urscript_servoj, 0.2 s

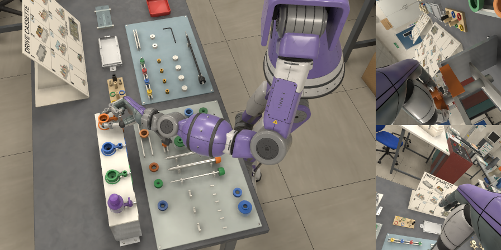R joints 119 24 -78 123 -100 102 -84, 355 3 480, 0 0 -100, 100 0 0, 96, tips 15 -12 123, 21 106 124, 4 106 125, -13 107 122. L joints 8 36 -19 95 -6 -1 -43, 520 262 148, 92 33 -19, -34 94 0, 16, tips 16 -26 124, 16 -68 125, 7 -45 63, -10 -43 56. Torso joints 533. Base. Camera 191 944 1141, 6 -57 -82, -99 -11 0
servoj([2.0839, 0.4269, -1.3617, 2.1482, -1.7457, 1.7848, -1.4675]) # right
rq_move(0) # right
set_thumb([0.015, -0.012, 0.123]) # right
set_index([0.021, 0.106, 0.124]) # right
set_middle([0.004, 0.106, 0.125]) # right
set_ring([-0.013, 0.107, 0.122]) # right
servoj([0.1435, 0.6367, -0.3358, 1.6546, -0.1105, -0.0199, -0.7450]) # left
rq_move(214) # left
set_thumb([0.016, -0.026, 0.124]) # left
set_index([0.016, -0.068, 0.125]) # left
set_middle([0.007, -0.045, 0.063]) # left
set_ring([-0.010, -0.043, 0.056]) # left
set_torso([0.533])
set_base([0.000, 0.000, 0.0000])

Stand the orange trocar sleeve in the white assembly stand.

servoj([0.1458, 0.6043, -0.3339, 1.5966, -0.1272, 0.0242, -0.7586]) # left
rq_move(254) # left
set_thumb([0.016, -0.045, 0.119]) # left
set_index([0.018, -0.048, 0.119]) # left
set_middle([0.007, -0.044, 0.063]) # left
